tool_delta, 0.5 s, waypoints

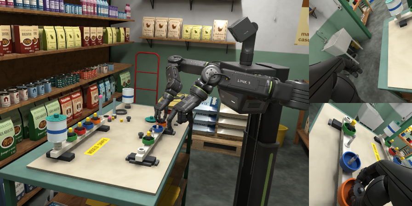R 64 496 1396, 1 100 2, -77 3 -64, 19, tips 12 22 104, 21 53 105, 4 54 106, -8 33 51, -17 33 46. L 108 334 882, 0 100 0, 91 0 42, 69, tips 13 2 105, 20 -80 105, 5 -80 105, -8 -33 55, -18 -33 50. Base. Camera 598, 1 28 96, 100 -5 0

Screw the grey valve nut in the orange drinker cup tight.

R499502500499503627485t502519494i498490497m500486494r500500498l500501498 L500500500500500500499t500499500i500500500m500500500r500499499l500500500 B500500500
